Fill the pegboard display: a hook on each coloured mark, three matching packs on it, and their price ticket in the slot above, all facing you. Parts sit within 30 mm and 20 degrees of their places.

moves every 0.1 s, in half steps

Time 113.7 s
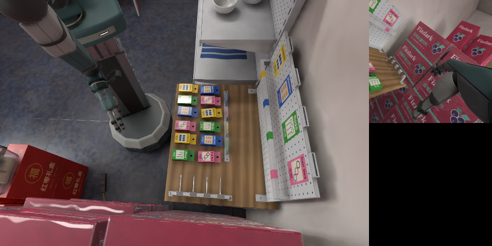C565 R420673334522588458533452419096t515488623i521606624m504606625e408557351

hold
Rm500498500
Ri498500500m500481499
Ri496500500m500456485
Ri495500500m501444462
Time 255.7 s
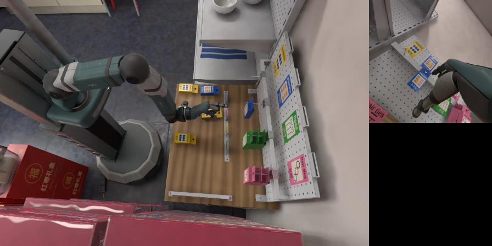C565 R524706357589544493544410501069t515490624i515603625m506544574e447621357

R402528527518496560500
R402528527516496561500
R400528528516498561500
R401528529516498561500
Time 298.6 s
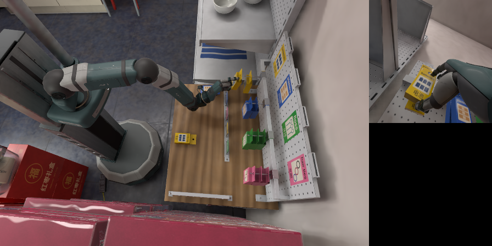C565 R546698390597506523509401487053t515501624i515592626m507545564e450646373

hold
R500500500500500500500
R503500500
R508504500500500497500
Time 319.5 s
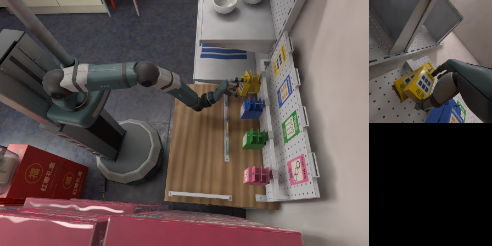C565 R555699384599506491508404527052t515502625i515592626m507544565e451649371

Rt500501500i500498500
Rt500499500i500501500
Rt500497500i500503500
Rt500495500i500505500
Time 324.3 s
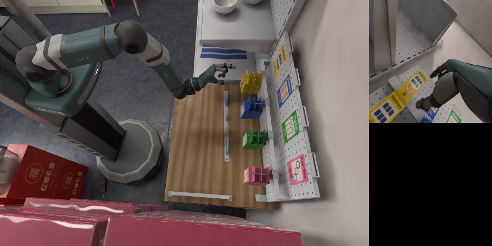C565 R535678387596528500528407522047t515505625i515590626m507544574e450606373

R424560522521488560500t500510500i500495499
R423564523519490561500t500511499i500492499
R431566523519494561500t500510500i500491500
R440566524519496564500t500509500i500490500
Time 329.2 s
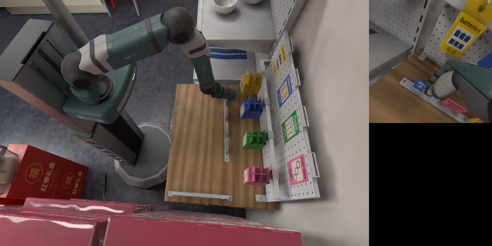C565 R542732391502597524600500493000t515538625i516553626m506544574e487598371

R500506500t500502499i500498499
R500504500t501505498i501495498m500500498
Rt501506497i501493497m500500497
Rt501507498i501493498m500500497
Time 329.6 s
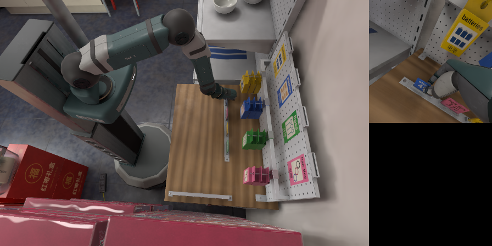C565 R542733391502597524600500493000t515538624i517553625m506544573e488598371

Ri501494498m500500497
Rm500500497
Rm500500497
R500498500
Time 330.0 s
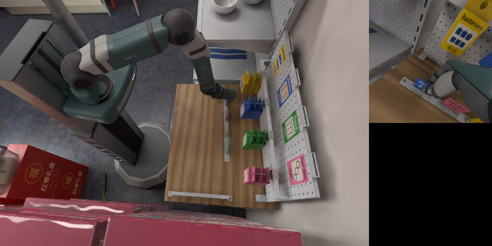C565 R542733391502597524600500493000t515539624i517552625m506544569e488598371

R499486499m500500497
R499468499
R492436497
R483406494m500501498
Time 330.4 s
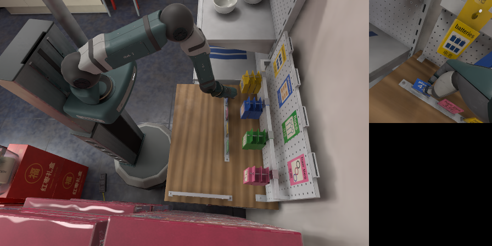C565 R542729391502597524600500492000t515539624i517552625m506544566e486592371

R481382485497500500500
R484372477
R490368471496500498500
R497368467496500498500
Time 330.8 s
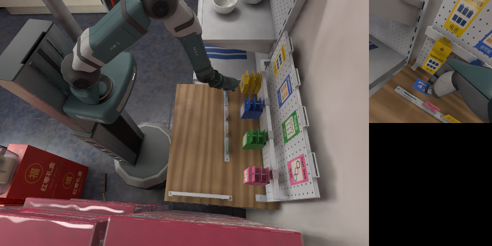C565 R538701386503598522600498492000t515539624i517552625m506545565e476570367

R500368465494500500500
R501368463494500500500
R503368462494500497500
R503370462496502498500
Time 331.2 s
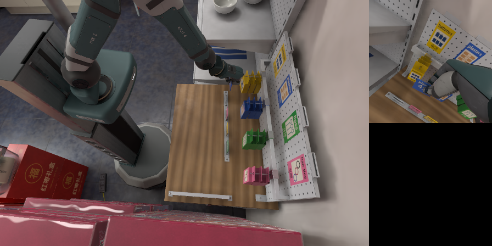C565 R538678380504598519600497492000t515539624i517552625m506545565e459551361

R510370461494502500500
R517372459494502500500
R530376456493502498500
R545382455493502498500
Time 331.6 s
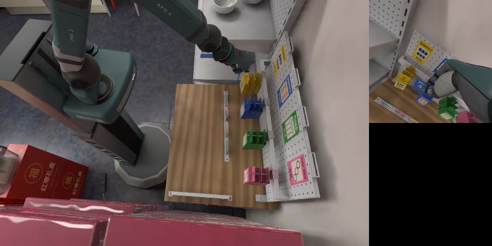C565 R542648371506599514599495491000t515539624i517552625m506545565e443540356

R564392454493502498500
R581404452493504498500
R598420452
R608436454496502498500
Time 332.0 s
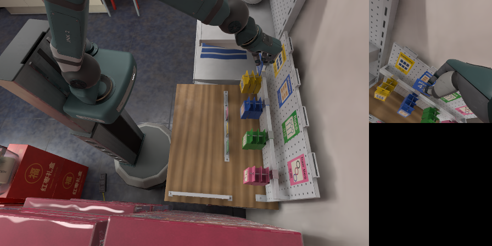C565 R555630362507599510599494489000t515539624i517552625m506545565e445541353

R615444453494502497500
R612452455494502497500
R589476466
R561506481
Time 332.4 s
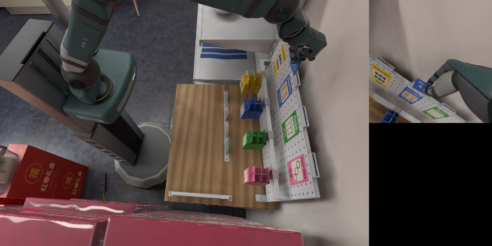C565 R579619353507599507599493488000t515539624i517552625m506545565e459550351

R533518491
R516516496
R506508497
R501504499
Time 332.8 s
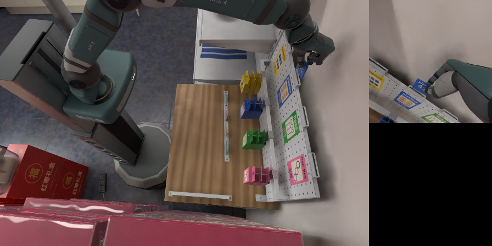C565 R584622352508599506599493488000t515539624i517552625m506545565e464554351

hold
hold
hold
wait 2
R501504501501502504500
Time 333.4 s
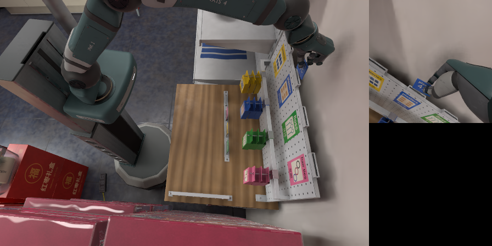C565 R584622352508599506599493488000t515539624i517552625m506545565e464554351

R504510502504504510500
R507514502
R507516502
R506514500
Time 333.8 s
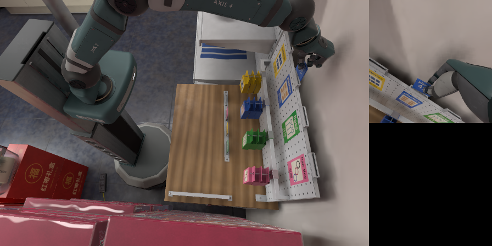C565 R585625352504600508599497486000t515539624i517552625m506545565e467557351

R507514499
R506514500
R503512503
R499512501
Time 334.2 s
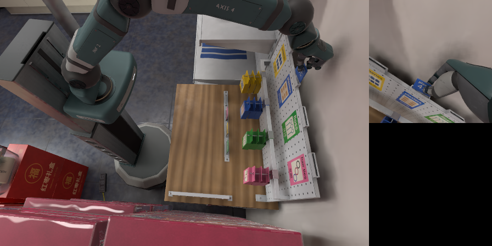C565 R586628352504600508599497486000t515539624i517552625m506545565e468558351

R497512500
R497514494
R499514490
hold
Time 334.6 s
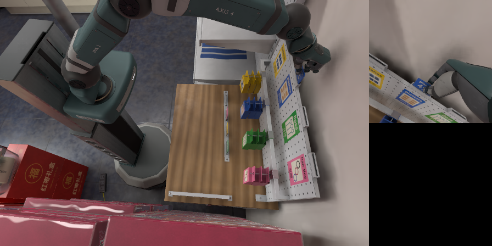C565 R586630351504600508599497486000t515539624i517552625m506545565e468558350

hold
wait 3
Rt500504499i500497499
Rt499500500i500499500
Rt500498500i500502500
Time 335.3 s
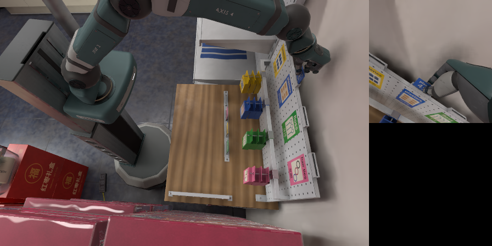C565 R586631351504600508599497486000t515538625i516553625m506545565e468559350

Rt501496500i500504500
Rt501491500i499510500m500500502
Ri499510500m500498504
Rt500496500i499507500m500499503
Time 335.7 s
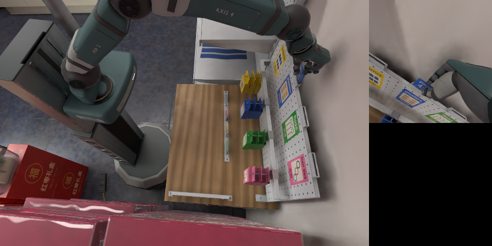C565 R586631351504600508599497486007t515531625i516561625m507544567e468559350

Rm500498505
hold
Rm500499504
hold
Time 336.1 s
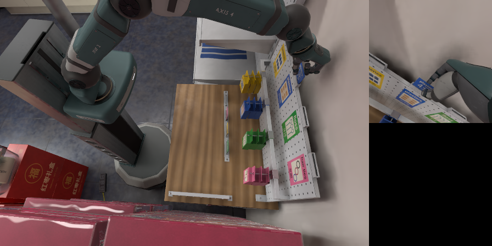C565 R586631351504600508599497486008t515530625i516564625m507542571e468559350

Rm500500502
R499494499m500501502
R499482499
R500468500
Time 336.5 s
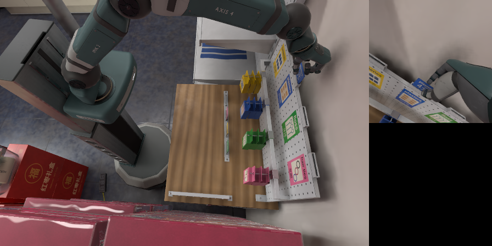C565 R585629351504600508599497486008t515530625i516564625m507543574e468558350

R500454500
R483452502
R453458506
R419484513
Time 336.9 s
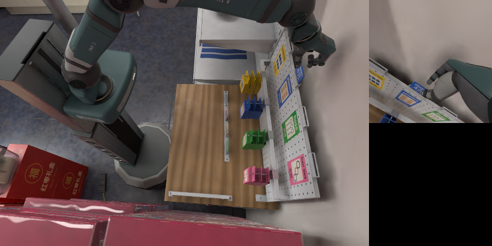C565 R583621351504600508599497486008t515530625i516564625m507543574e463553351

R390518518500498503500
R379550520500498503500
R379564523501498501500
R387578523501498501500
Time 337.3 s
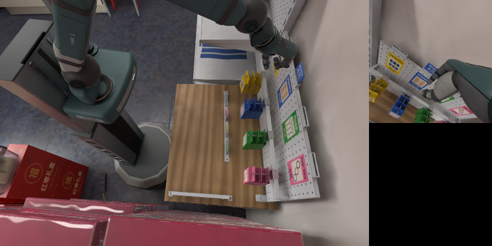C565 R559628355504600508599497487008t515530625i516564625m507543574e446542352

R399594524501496504500
R421610522
R443624521
R461632520501498501500
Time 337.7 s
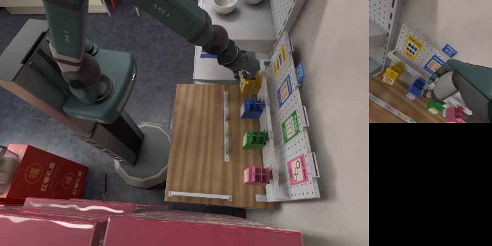C565 R541649360503600509599498489008t515530625i516564625m507543574e444541353

R474638519501498501500
R485638517501498501500
R492638515501498501500
R497638514
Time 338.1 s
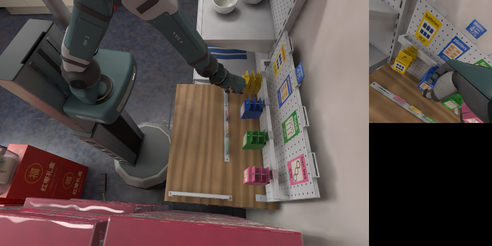C565 R538674363502599510600499491008t515530625i516564625m507543574e461551355

R497640514500498500500
R500638514500498500500
R501634513500498500500
R510622510
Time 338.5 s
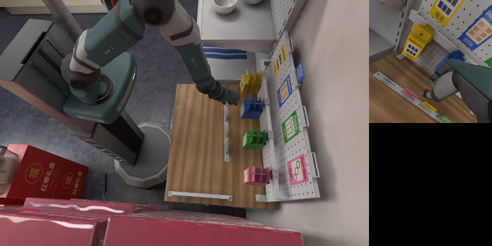C565 R537706366501599511600500492008t515530625i516564625m507543574e478571357

R517608506
R518580505
R513548502
R504522499
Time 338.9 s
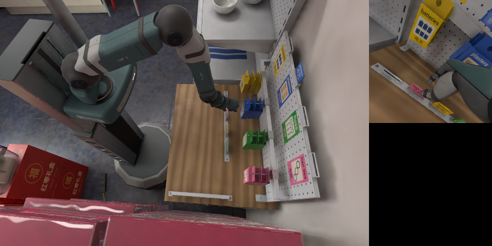C565 R540723367501599511600500493008t515530625i516564625m507543574e486587358

hold
R500500500500500500500
hold
hold
R500516500t500506500i500495500
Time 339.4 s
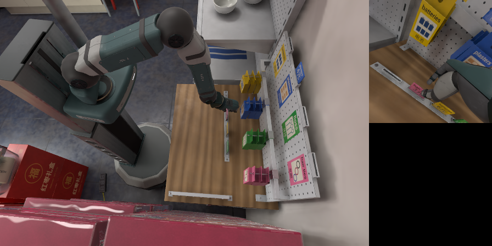C565 R541725367501599511600500493008t515530625i516564625m507543574e486588358

R500532500
R499538501i500495500
R500532500t500505500i501495500
R500522500t500505500i501495500
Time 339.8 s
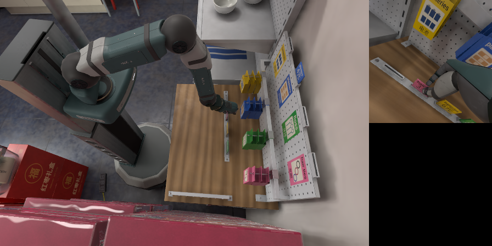C565 R541731367501599511600500493000t516536625i516558626m507543574e488594358

R500514500t500505500i501495500
R500506500t499505500i500495500
Rt500503499i500497499
Rt500507497i501493497m500500498
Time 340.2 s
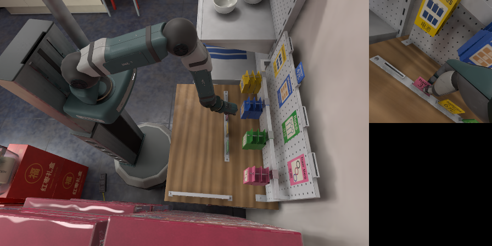C565 R541733367501599511600500493000t515540625i516555627m507543574e489596358

R500502500i502493496m500500497
Rt501512497i501493498m500500497
Rt501511497m500500497
Ri501492497m500500497
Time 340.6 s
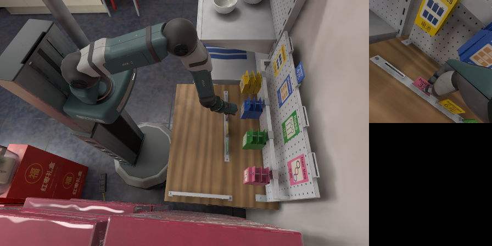C565 R541733367501599511600500493000t515541625i516555626m507543571e489596358

R499500499
R499494493i502490497m500500497
R500486489
R499484487499500501500t500508498m500500497
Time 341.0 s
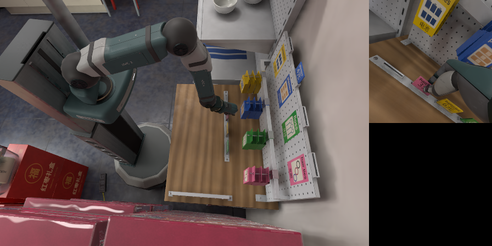C565 R540732366501599511600500493000t515542625i517555627m507543567e489595358

R499486487
R499490490497500500500
R499488493t501510497i501492497m500501499
R500478497
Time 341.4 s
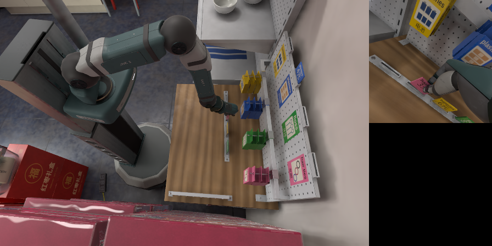C565 R540729364501600509600500493000t515540625i517554626m507544565e488592357

R499464496
R489436488
R480410475497502500500
R479390457496502498500
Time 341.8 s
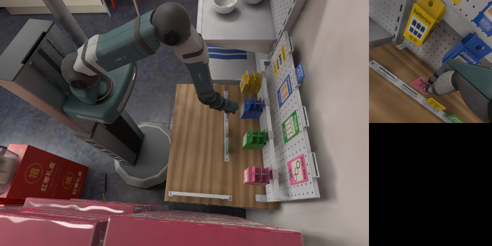C565 R538717362501600508600500492000t515541625i517554626m507544565e484581355

R482384440493504498500
R489382430492504497500
R495386425490504498500
R498384422490504498500
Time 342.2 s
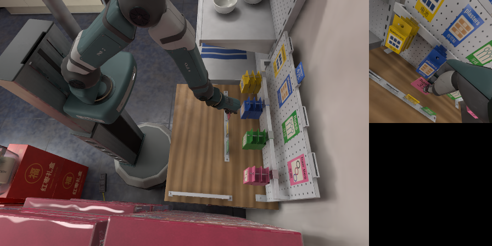C565 R536696351503600504599497490000t515541625i517554626m507544565e470561348

R498386422490504498500
R497386421490506498500
R498386422490506498500
R500384421489504500500
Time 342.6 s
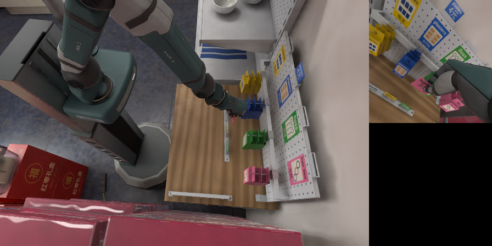C565 R536673335505600497599495487000t515541625i517554626m507544565e454547344

R503386421489504500500
R510390417490504501500
R521394414490504501500
R535402412489502500500t502508497
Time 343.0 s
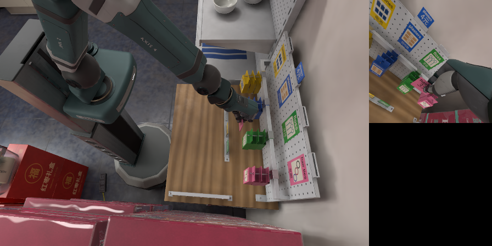C565 R538647317505599489598493484000t515541625i517554626m507544565e441540342

R550408410489500500500
R565418412489500500500
R578428413489498500500
R589440414489498500500
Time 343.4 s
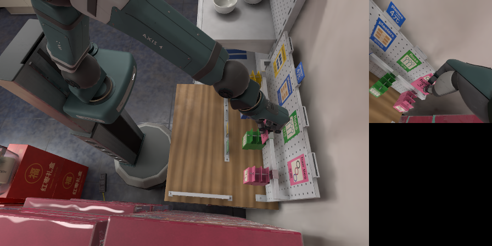C565 R550630299505598481599492485000t515541625i517554626m507544565e444542338

R595448417489496500500
R599450418489496500500
R597456422489496500500
R578480443492496500500
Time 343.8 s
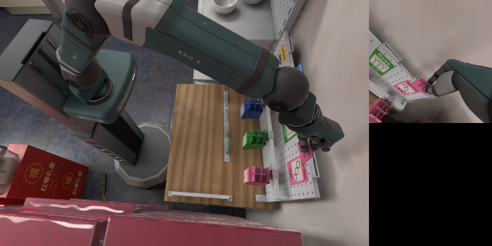C565 R568620284505597475599492488000t515541625i517554626m507544565e459554330

R556508466
R533518485
R517518495
hold
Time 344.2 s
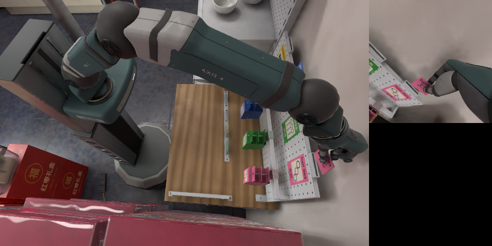C565 R578622277505596473599492489000t515541625i517554626m507544565e466562326

R501504501499500499500
hold
hold
hold
hold
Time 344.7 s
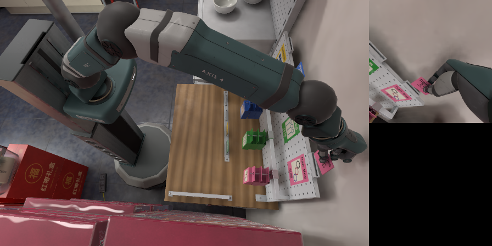C565 R578622278505596473599491490000t515541625i517554626m507544565e466562326

Rt503508498i501491497
hold
hold
R499506499504506496500
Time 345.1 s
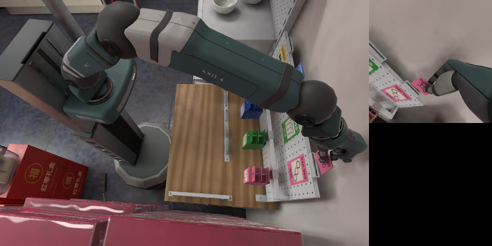C565 R578622278506596473599491489000t516541625i516554626m507544565e466562326

R497512500509510495500
R500516500507508496500
R503516500
R507516499
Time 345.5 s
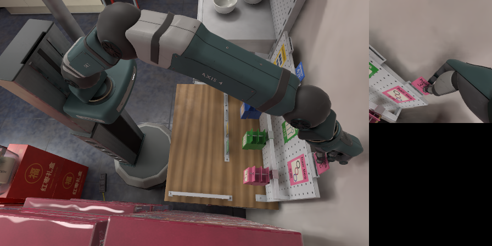C565 R579625278507597476598489484000t516541625i516554626m507544565e466562326

R507514499
R506514500
R503514503
R500514503
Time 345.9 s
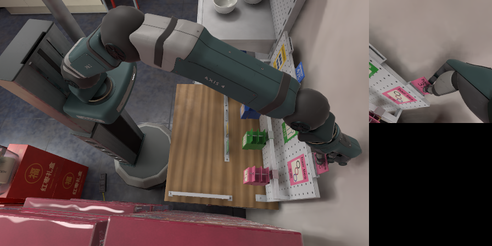C565 R580628278507597476598489484000t516541625i516554626m507544565e467564326

R497516503
R497518497
R500520492
R500514492
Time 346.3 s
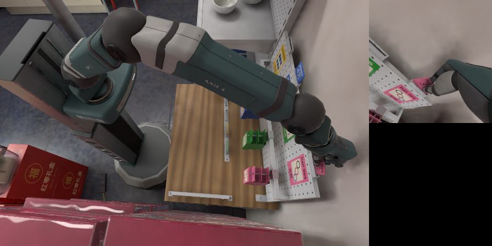C565 R579631277507597476598489484000t517541625i516554626m507544565e468564325

R499504496
R499502499500500500500
hold
hold
